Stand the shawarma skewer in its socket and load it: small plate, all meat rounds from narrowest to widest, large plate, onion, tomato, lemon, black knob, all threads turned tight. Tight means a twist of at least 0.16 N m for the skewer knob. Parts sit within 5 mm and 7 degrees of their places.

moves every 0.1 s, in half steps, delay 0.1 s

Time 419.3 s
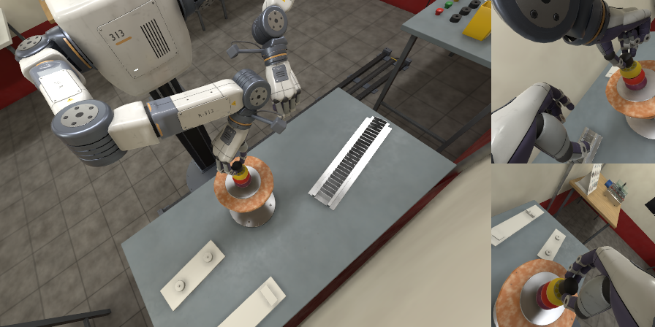C561 R475638320500600499426500433021t515528624i525565625m507565625r490543556l478542551e419575308 L506628354503599486478514597038t515490624i515417625m507456574r490459566l479461560e533551454

hold
hold
hold
hold
R500500498500496500500t502511497i499494498m499494498
R500500500500488500500t499500500i500499500m500499500
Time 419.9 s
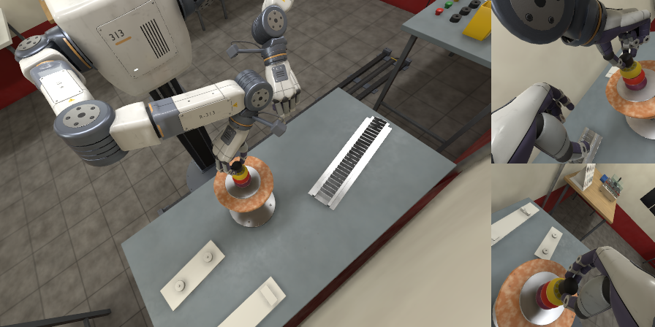C561 R474638320500600500424500435021t515528624i525565625m507565625r490543556l478542551e420575309 L506628354503599486478514597038t515490624i515417625m507456574r490459566l479461560e533551454

R500500500500470500500t500498500i500502500m500502500e493480494
R500500502500450500500t500496500i500504500m501505500e488460491
R500500500500422500500t500496500i500506500m500507500r500499502l500499501e477444485
R500500500500400500500t500496500i499505500m500506500r500496504l501497503
R496500499500388500500t500498500i499502500m500502500r500499505l501498505
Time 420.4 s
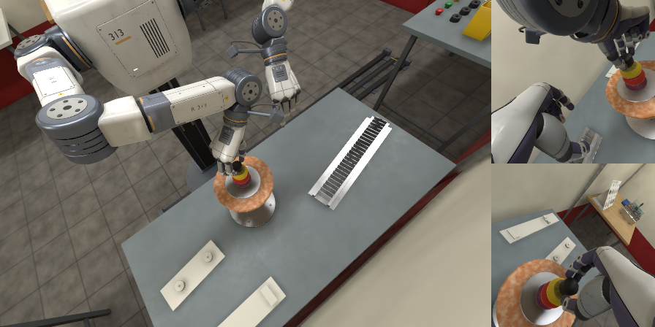C561 R475638320500600500452500412030t515524624i525569625m507569625r490543556l478541551e417568307 L506628354503599486478514597038t515490624i515417625m507456574r490459566l479461560e533551454

R496500499500384500500r500499503
R496500499500384500500m500499500r500501504l500500502
R498498500500386500500l500500502
R500500500500388500500r500501503e407486458
R500500498502386500500r500500502l500500502
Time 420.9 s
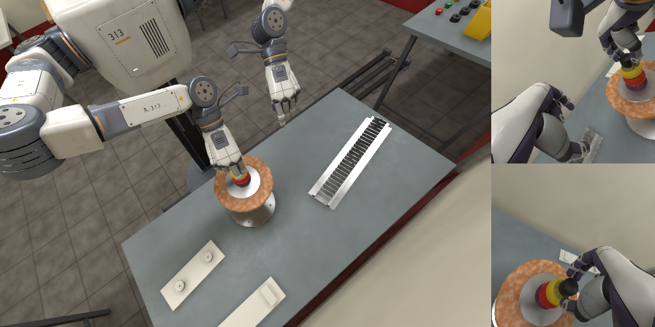C561 R474638320500600499549500413035t515522624i524571626m507571625r490541563l478539556e399562296 L506628354503599486478514597038t515490624i515417625m507456574r490459566l479461560e533551454

R498500498502392500500e417488475
R498500498502398498500r500499501l500500502
R501500496502412498500r500499501
R503498496502430498500l501500501e478478499
R503498496500442498500r500499501
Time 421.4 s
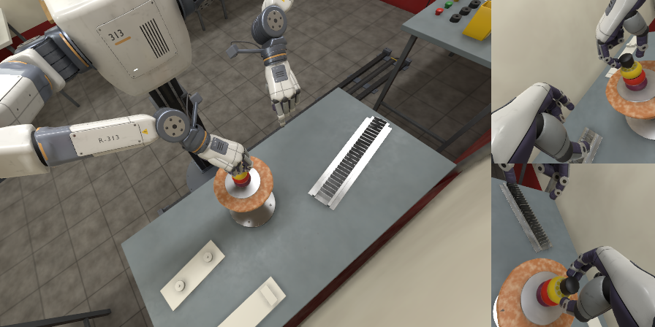C561 R473638320499600500599501488035t515522624i524571626m507571625r490541565l478539559e380558290 L506628354503599486478514597038t515490624i515417625m507456574r490459566l479461560e533551454

R503498496500446498500
R503500496500444500500e488550487
R502500498500440500500e486592481
R498502498500436500500e489612483
R500500498500432498500e505610495
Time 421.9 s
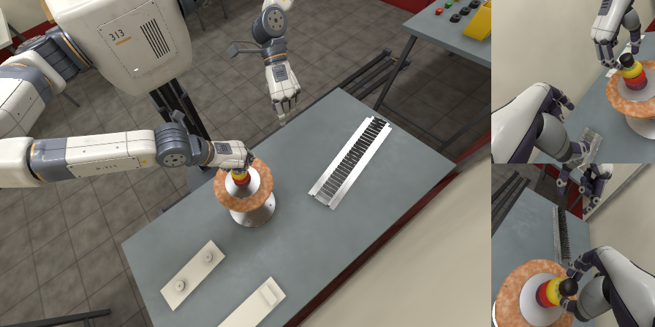C561 R474638320500600500592500538035t515522624i524571626m507571625r490540566l479539559e377565288 L506628354503599486478514597038t515490624i515417625m507456574r490459566l479461560e533551454

R500502498500414500500e533600507
R502502500500404500500
R502500502500432498500
R502500502500470500500
hold
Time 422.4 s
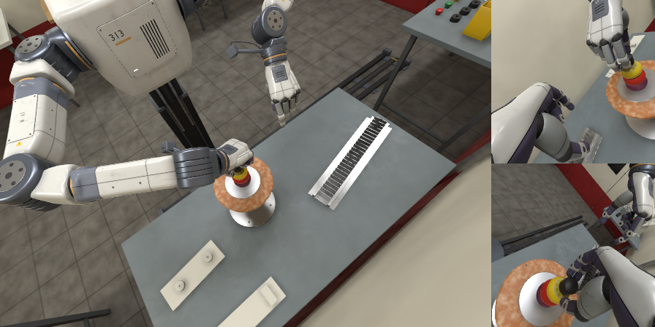C561 R474638320501600501548499588034t515522624i524571626m507571625r490540566l479539559e385586290 L506628354503599486478514597038t515490624i515417625m507456574r490459566l479461560e533551454

hold
hold
hold
hold
R502500498
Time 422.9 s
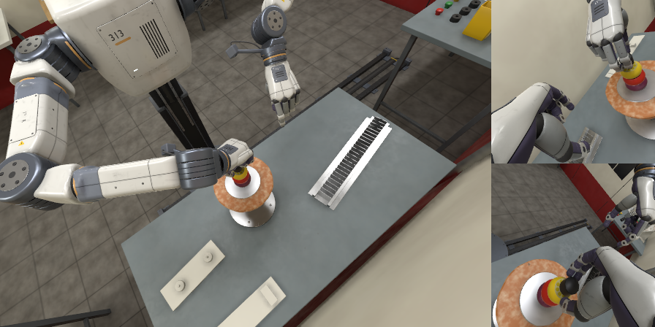C561 R474638320500600501546500589034t515522624i524571626m507571625r490540566l479539559e386585290 L506628354503599486478514597038t515490624i515417625m507456574r490459566l479461560e533551454

hold
R500500500
hold
hold
Rt500504500i500494500m500495500
hold
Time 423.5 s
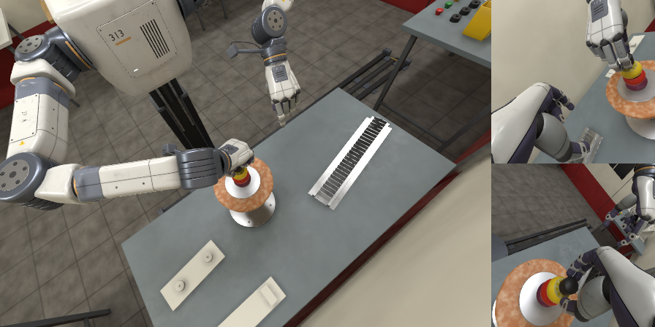C561 R474638320500600500546500589034t515522624i524571626m507571625r490540566l479539559e386585290 L506628354503599486478514597038t515490624i515417625m507456574r490459566l479461560e533551454

Rt500504500i500494500m500494500
Rt500504501i500500499m500494500
Rt500499501i500501500m500494500
Rt500503499i499496499m499498499
Rt501512496i499492498m499495497r500501498l500500498
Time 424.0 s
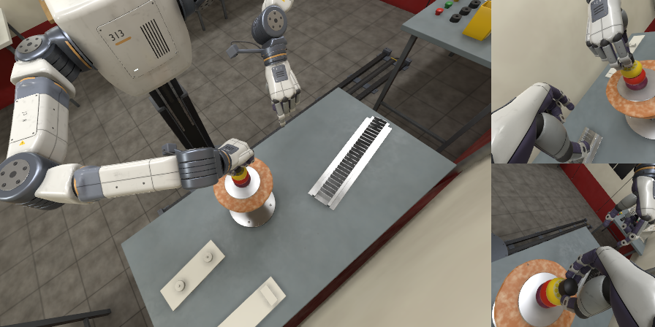C561 R474638320500600500546500589026t515525625i524567625m507564626r490540566l479539559e386585290 L506628354503599486478514597038t515490624i515417625m507456574r490459566l479461560e533551454

Rt501514496i499492498r500500497
R500500498500502500500t501511497i499494499r500500497l501500497
R500500500500514500500t501512497i499493499m500495498r500500497
R500500500500532500500t502514496i499491498m500493497r500500497l501501498
R498500500500556500500t502515496r500500497l500500498
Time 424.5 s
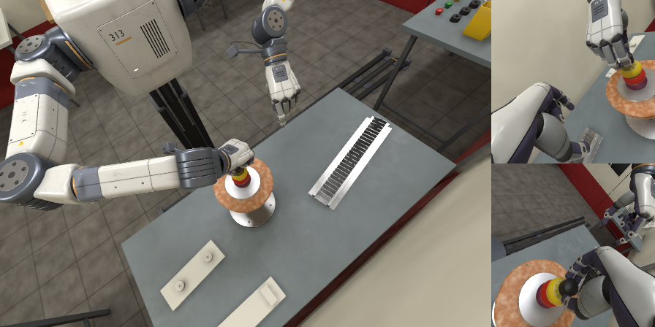C561 R474638320500600501551500586023t514527624i524565626m506564625r490540562l479539556e385585290 L506628354503599486478514597038t515490624i515417625m507456574r490459566l479461560e533551454

R498500500498576500500t503516496i499490497m500492497r500500497l500500498e450456486
R498500500498584500500t503518495i498490497m500491497l500500498
R498500502500580500500t503520494i498489497r500501497l500501498
R500500502502574500500t503522493m499490496l500501498
R500500502500572500500t503523493i498488496e490486498
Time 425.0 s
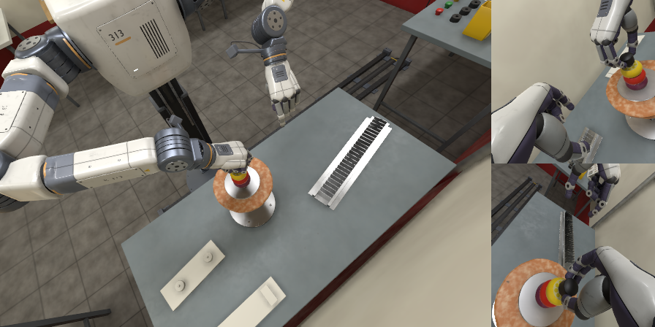C561 R474638320500600500593500537022t514527624i524564625m507563625r491541558l479540553e375576287 L506628354503599486478514597038t515490624i515417625m507456574r490459566l479461560e533551454

R500500502500574500500r499501499l500501499
R500500500500578500500
R500500500500582500500
R502500500500594500500t505522493r500501499l500501499
R504500503500604500500e574512517
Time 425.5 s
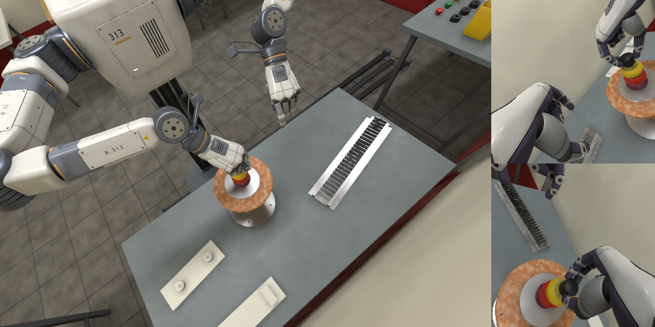C561 R474638320500600500595500470022t514527624i524564625m506563625r490542557l478541551e377575288 L506628354503599486478514597038t515490624i515417625m507456574r490459566l479461560e533551454

R504500503500612500500
R502500500500616502500e604512538
R502500500500616502500
R502500502499616504500e600502549
R502500502499616504500e597466555 Le500498500
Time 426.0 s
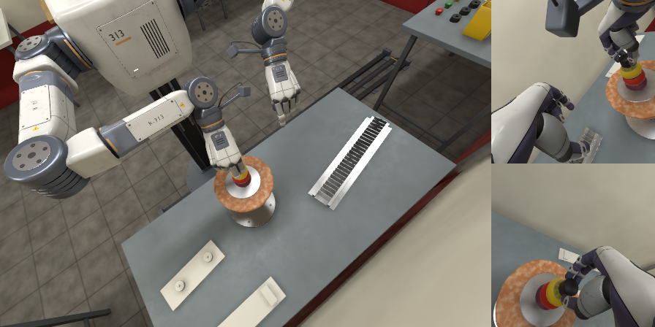C561 R474638320501600500526500404022t515527624i524564625m506563625r490542556l478542551e398580294 L506628354503599486478514597038t515490624i515417625m507456574r490459566l479461560e533551454

R502500502499616504500e591438562
R502500500500614502500e574444558
R502500500500608500500e554498544
R502498500502582500500
R500500500502548502500
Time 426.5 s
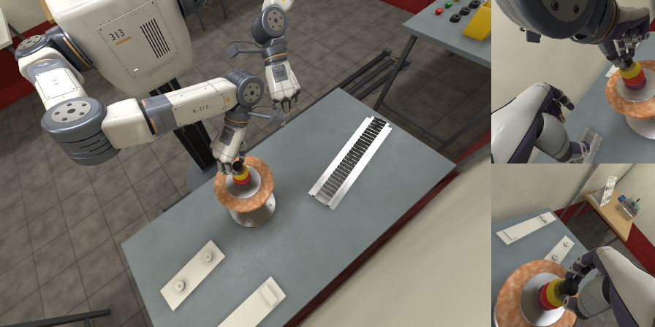C561 R475638320501600499434500424022t515527624i524564625m506563625r490542556l478542551e418572307 L506628354503599486478514597038t515490624i515417625m507456574r490459566l479461560e533551454

R500500500502522502500
hold
hold
hold
hold
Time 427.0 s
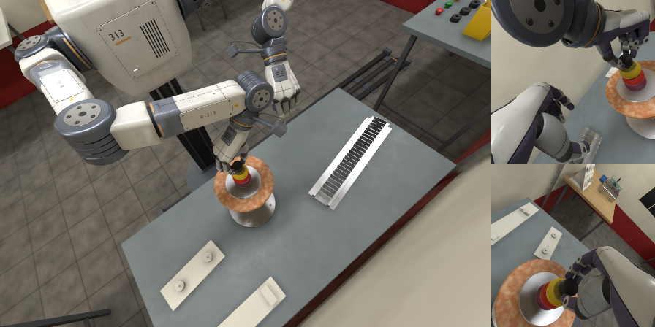C561 R475638320499600500424499435022t515527624i524564625m506563625r490542556l478542551e420575309 L506628354503599486478514597038t515490624i515417625m507456574r490459566l479461560e533551454

R500500498500494500500t502520494i498489497m500492497r500501500
R500500500500486500500t501509498i499495499m500496499
R500500500500470498500t500499500i500501500m500501500r500499500
R500500502500452498500t500497500i500502500m500503500r500499500e484464489
R500500500500424500500t499496500i500504500m500505500e477442485
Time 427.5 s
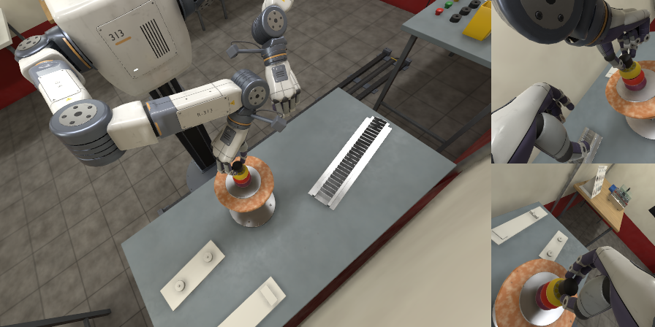C561 R475638320500600500435500424024t516526624i524566626m506564625r490542556l478542551e419574308 L506628354503599486478514597038t515490624i515417625m507456574r490459566l479461560e533551454

R500500500500400500500t499495500i500506500m500507500r500499502l500499501
R498500500500388500500t499498500i500504500m500506500r500499506l501498505
R496500499500386500500m500503500r500499505l500498504
R496498499500386500500t500501500l501498504
R498498500500386500500r500500502l500499504
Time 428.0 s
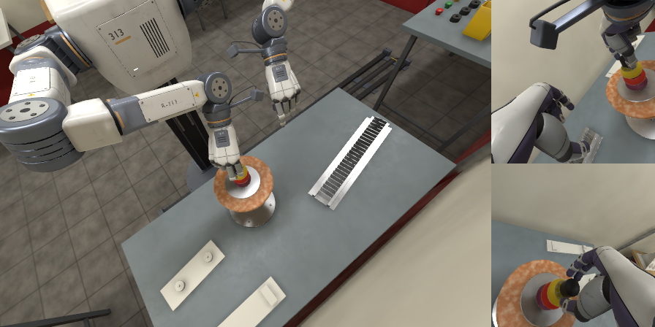C561 R474639320500600500520500402035t515522624i524571626m506572625r490541561l478540555e408563301 L506628354502599486478514597038t515490624i515417625m507456574r490459566l479461560e533551454

R498500500500386500500r500500502l501499504e405486458
R498500498500386500500r500500502l500500503
R498500498502390500500r500500502e412488472
R500500498502396500500r500500502
R501500496502412498500r500500502e457478493
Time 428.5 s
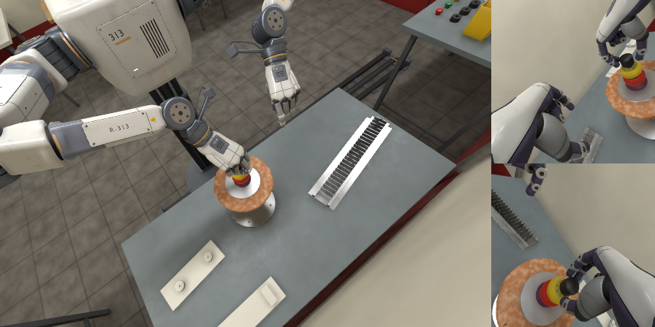C561 R474639321499600499594501465034t515522624i524571626m506572625r490540564l478539559e385560291 L506628354503599486478514597038t515490624i515417625m507456574r490459566l479461560e533551454

R503500496502432498500
R503498496502442498500
R503498496500444500500
R503498496500442498500e484550487
R502500498500440498500e484594480
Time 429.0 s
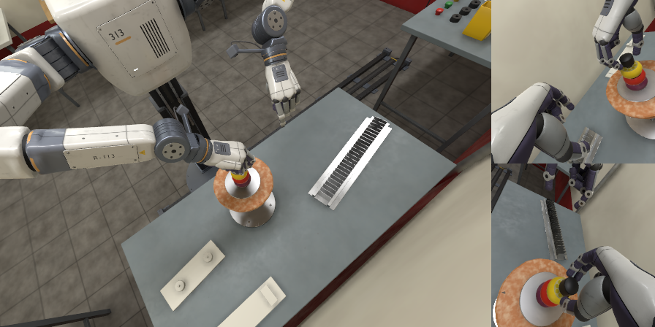C561 R474638320500600500597500523034t515522624i524571626m506572625r490540566l478539559e379556291 L506628354503599486478514597038t515490624i515417625m507456574r490459566l479461560e533551454

R498502498500438500500e489612483
R500500498500432500500e507612495
R500502498500416500500e533600507
R502502500500404500500
R502500502500430498500
